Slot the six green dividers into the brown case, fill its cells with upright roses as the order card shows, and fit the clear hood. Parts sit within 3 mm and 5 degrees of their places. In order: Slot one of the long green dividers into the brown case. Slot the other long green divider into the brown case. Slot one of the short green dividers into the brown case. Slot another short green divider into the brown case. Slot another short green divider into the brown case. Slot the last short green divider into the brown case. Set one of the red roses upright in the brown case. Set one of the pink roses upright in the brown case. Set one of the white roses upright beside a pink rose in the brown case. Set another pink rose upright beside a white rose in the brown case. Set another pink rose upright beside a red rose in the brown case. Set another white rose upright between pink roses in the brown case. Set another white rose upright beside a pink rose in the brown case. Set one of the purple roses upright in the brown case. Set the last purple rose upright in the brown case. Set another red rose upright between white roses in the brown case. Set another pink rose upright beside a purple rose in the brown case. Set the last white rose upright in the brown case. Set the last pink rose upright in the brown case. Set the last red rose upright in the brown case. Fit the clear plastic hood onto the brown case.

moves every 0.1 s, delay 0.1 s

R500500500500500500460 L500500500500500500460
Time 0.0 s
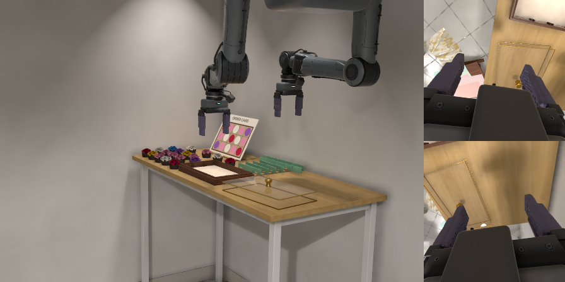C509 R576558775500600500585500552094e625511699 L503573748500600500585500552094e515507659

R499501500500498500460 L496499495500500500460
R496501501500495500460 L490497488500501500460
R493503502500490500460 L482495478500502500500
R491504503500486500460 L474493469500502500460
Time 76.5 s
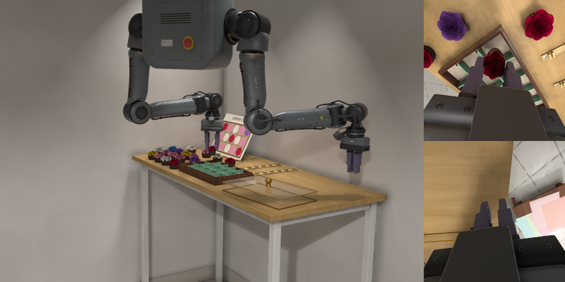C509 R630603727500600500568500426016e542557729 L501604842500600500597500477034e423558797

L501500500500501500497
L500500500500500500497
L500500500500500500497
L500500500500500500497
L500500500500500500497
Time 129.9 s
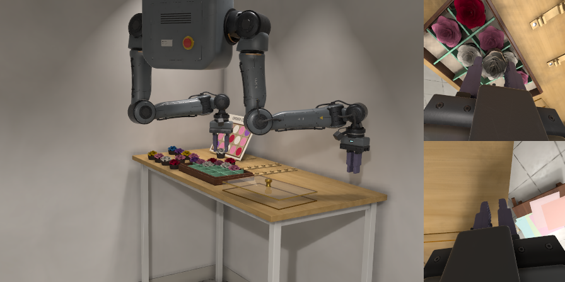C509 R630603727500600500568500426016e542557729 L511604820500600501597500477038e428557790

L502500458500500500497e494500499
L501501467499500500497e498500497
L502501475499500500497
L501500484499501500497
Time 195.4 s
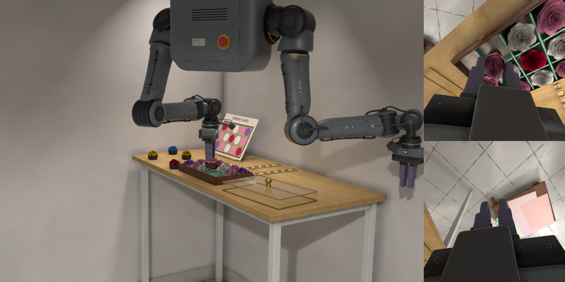C509 R661603675500600500568500426016e573557678 L499608789500600500523500597031e444550718

L499526500500500500497
L500523501501500500497
L500516500501500500497
L500508500500500500497
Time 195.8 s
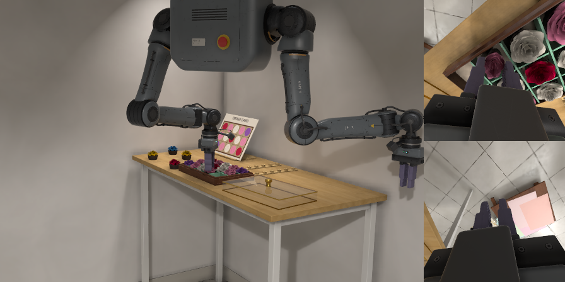C509 R661603676500600500568500426016e573557678 L498617789499600500524500597031e439550723

hold
hold
L501502499
L501500499
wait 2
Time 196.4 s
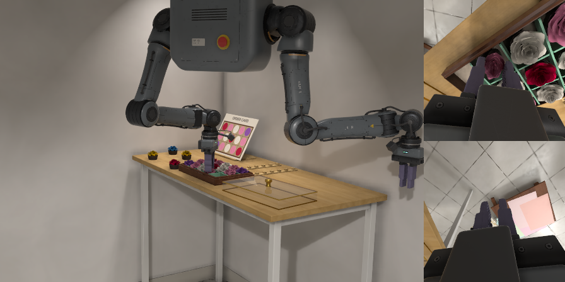C509 R661603676500600500568500426016e573557678 L498617789500600500523500597031e438551723

L501500500500500499497
hold
L501500500500500500497
hold
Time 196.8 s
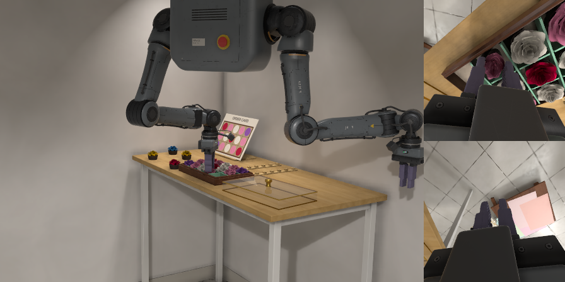C509 R661603675500600500568500426016e573557678 L499617789500600500523500597030e439550723

L500500500
hold
L500500500500500500497
L500500500
L500500500500500500497
hold
L500500500500500500530
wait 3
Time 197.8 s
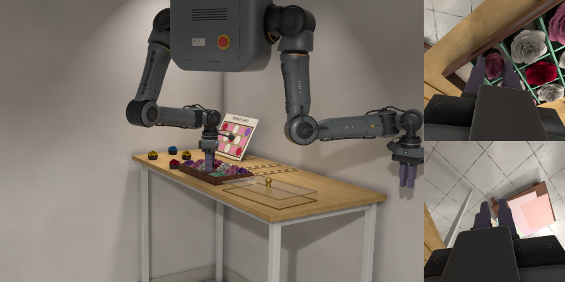C509 R661603675500600500568500426016e573557678 L499617789500600500523500597030e439551723

hold
hold
hold
hold
L500495500
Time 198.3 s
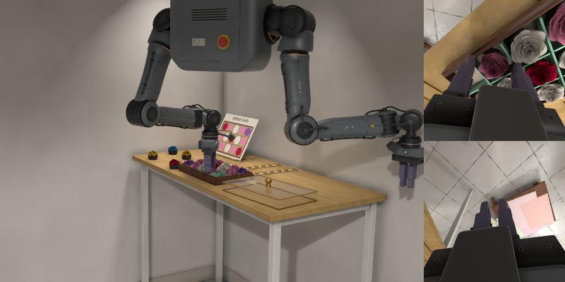C509 R661603675500600500568500426016e573557678 L499617789500600500523500597060e439551723

L500486500
L495483506500499500500
L487487517500496500500
L479493528500494500500
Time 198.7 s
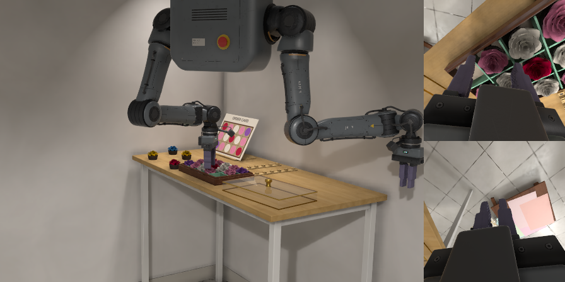C509 R661603675500600500568500426016e573557678 L498612790500600500523500597060e441550720

L473497536500493500500
L470500539500491500500
L469502539500491500500e530509517
L468502540500491501500e525509524
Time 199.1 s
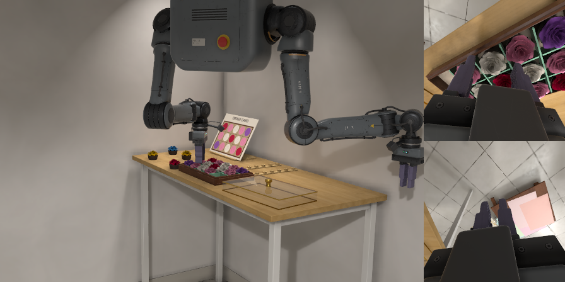C509 R661603675500600500568500426016e573557678 L487611804501600500512500599060e455552720

L469501541500491501500
L469500541501491501500
L469501540501491501500
L471501537500492500500
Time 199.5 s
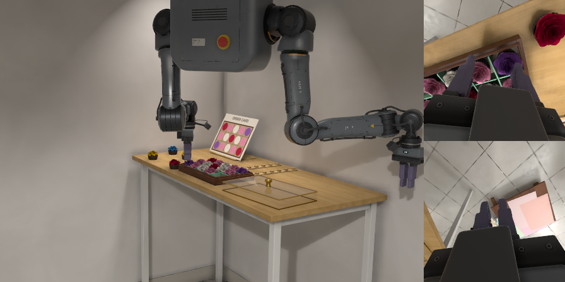C509 R661603676500600500568500426016e573557678 L473611822500600500498500600060e464556732

L475500532500493500500
L481500525501495501500
L486501517501496501500
L490501511500497500500
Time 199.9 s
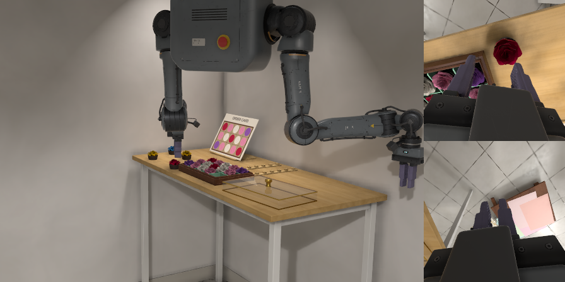C509 R661603676500600500568500426016e573557678 L461612836500600500487500599060e465558746

L494500508
L498500504500499500500
L499500501
hold
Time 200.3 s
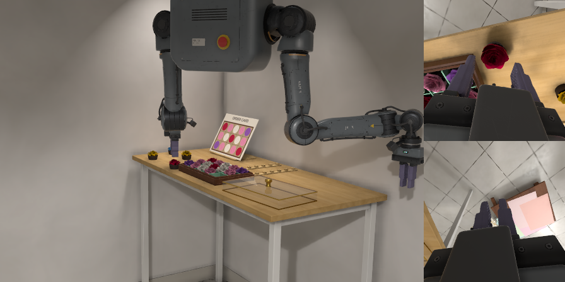C509 R661603676500600500568500426016e573557678 L458612839500600500484500599060e464558750

hold
hold
L500509500500500500497
L500518501
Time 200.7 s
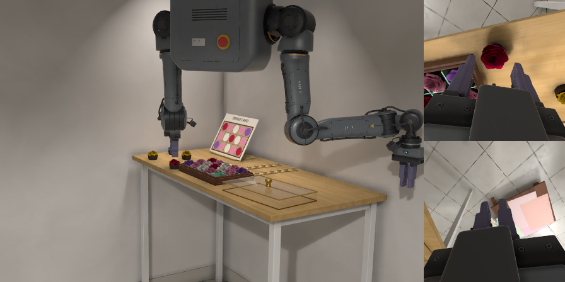C509 R661603676500600500568500426016e573557678 L458612840500600500484500599060e464558750

L500520500
L500516500
L501509500500500500497
hold
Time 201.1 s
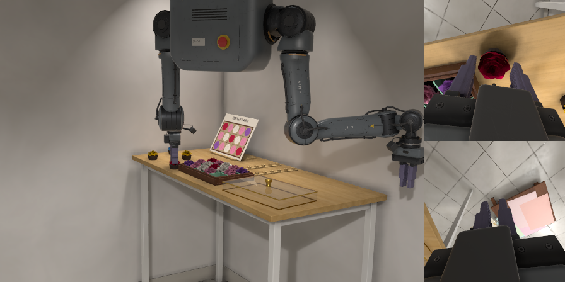C509 R661603675500600500568500426016e573557678 L458620840500600500484500599054e462558750

L500500500501500500497
hold
L500500500500500500497
hold
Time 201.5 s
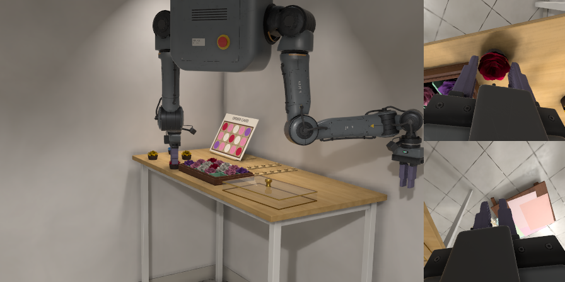C509 R661603675500600500568500426016e573557678 L458620839500600500484500599049e461558750

L500499501500500500497
L500500500
L500500500500500500497
L500498500
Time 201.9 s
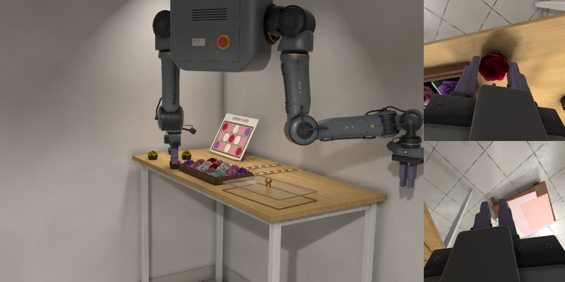C509 R661603675500600500568500426016e573557678 L458620840500600500484500599046e461558750

L500491500500500500497
L500481499500500500497
L502468498500501500497
L505461494500502500497
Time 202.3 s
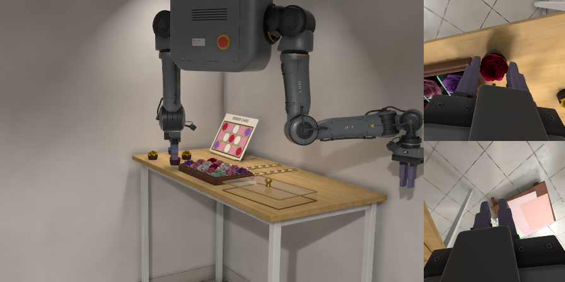C509 R661603675500600500568500426016e573557678 L459612839500600500484500599044e464558749

L514471482500503500497e514499485
L523485468499505500497
L529495460499507500497
L530500459500507500497
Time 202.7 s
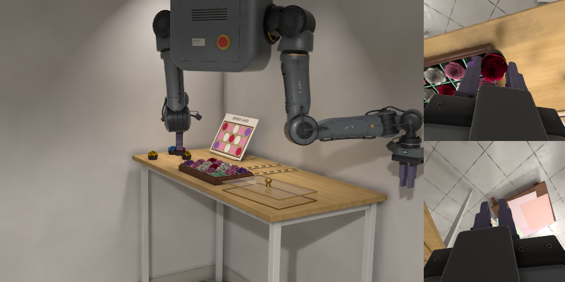C509 R661603675500600500568500426016e573557677 L468603827500600500492500600042e468557738

L529501460500507500497e487493462
L530501460499507500497
L530502460499507500497
L530502460500507499497
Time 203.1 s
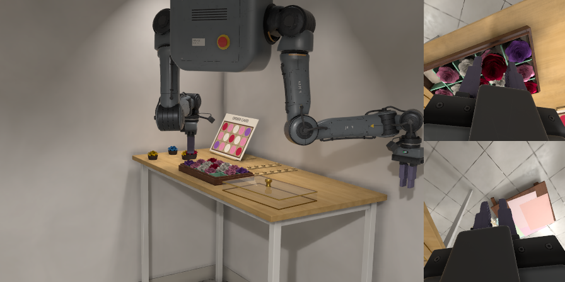C509 R661603675500600500568500426016e573557678 L480603812499600500501500600040e463555726

L530501460500508499497
L530501460500507500497
L530501461500507500497
L529502462499507500497
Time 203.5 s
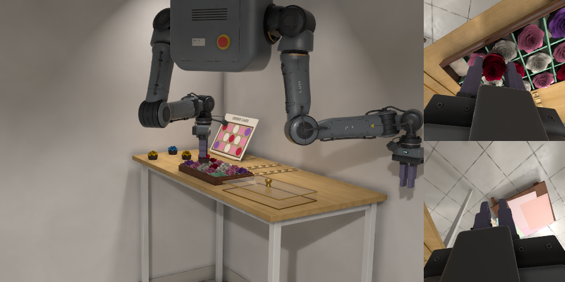C509 R661603675500600500568500426016e573557678 L493604794499600501513499599038e450551717

L526502466499506499497e479497505
L522501472500505499497e485499507
L516501479500504500497e489500508
L511501486500503500497e493500507
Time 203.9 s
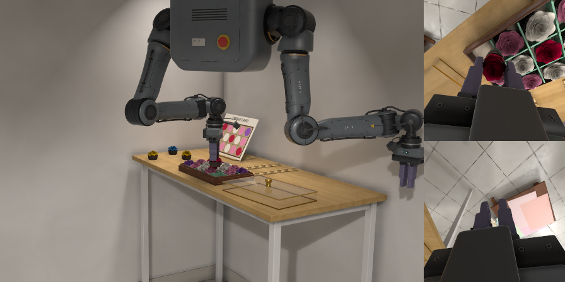C509 R661603675500600500568500426016e573557677 L505604778500600500522500598036e437549721

L507500492500502499497e497500504
L504500495499501499497e499501501
L502500498499500500497e500501500
L500500500500500500497e501500500
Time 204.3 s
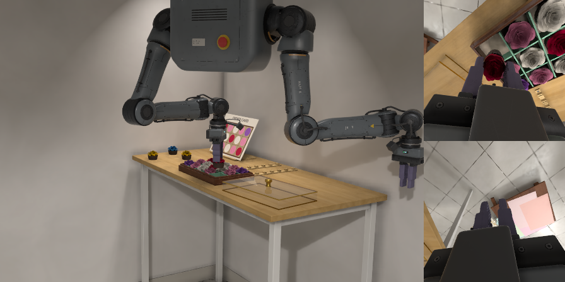C509 R661603675500600500568500426016e573558677 L507604776500600500524500597034e436549722

L500500501500500500497
L500500500500500500497
L500500500500500500497
L500500500500500500497
